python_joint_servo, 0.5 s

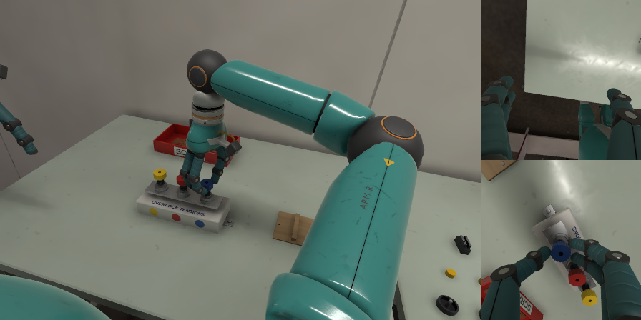R joints 125 56 -71 100 104 -97 -75, 499 -85 105, 0 1 -100, -85 53 1, 27, tips 0 -23 146, 12 21 147, -12 21 146. L joints 151 98 -96 113 -64 101 -44, 430 318 180, 0 0 -100, 0 -100 0, 126, tips 0 75 145, 12 -74 147, -12 -74 147. Torso joints 339. Base. Camera 27 -204 482, 83 9 -55, 15 -99 6
right.servo_j([2.180, 0.982, -1.232, 1.741, 1.813, -1.697, -1.306])
right.gripper.move(0.027)
right.move_thumb(0.000, -0.023, 0.146)
right.move_index(0.012, 0.021, 0.147)
right.move_middle(-0.012, 0.021, 0.146)
left.servo_j([2.628, 1.705, -1.667, 1.966, -1.112, 1.758, -0.761])
left.gripper.move(0.126)
left.move_thumb(0.000, 0.075, 0.145)
left.move_index(0.012, -0.074, 0.147)
left.move_middle(-0.012, -0.074, 0.147)
torso.move(0.339)
base.move(0.000, 0.000, 0.000)

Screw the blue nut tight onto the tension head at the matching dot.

right.servo_j([2.110, 0.960, -1.138, 1.741, 1.766, -1.753, -2.456])
right.gripper.move(0.026)
right.move_thumb(0.000, -0.022, 0.146)
left.servo_j([2.625, 1.705, -1.669, 1.967, -1.114, 1.755, -0.761])
torso.move(0.340)
